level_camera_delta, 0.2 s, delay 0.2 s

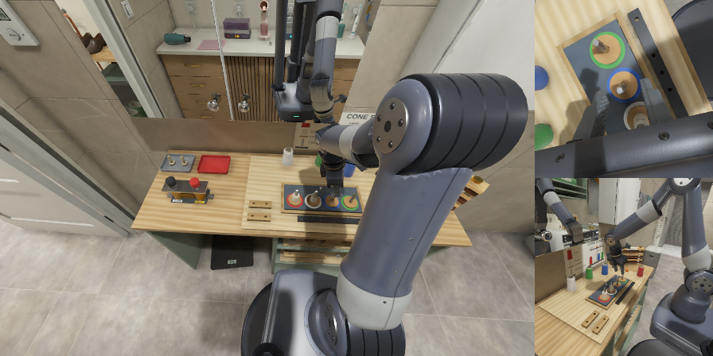R 248 579 391, 34 94 -9, -24 -1 -97, 40. Base. Camera 718, 0 80 60, 100 0 0

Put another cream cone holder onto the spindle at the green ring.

R583491532506530515500 B500500500
